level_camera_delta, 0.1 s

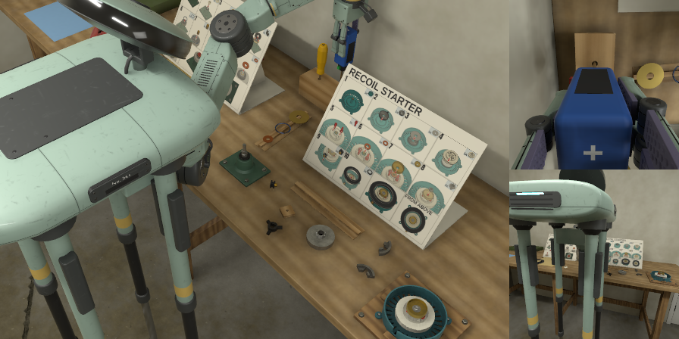R 259 927 1408, 0 100 0, -76 0 -65, 41. Base. Camera 1163, 0 71 70, 100 0 0

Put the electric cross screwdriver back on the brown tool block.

R500504500500500500486 B500500500
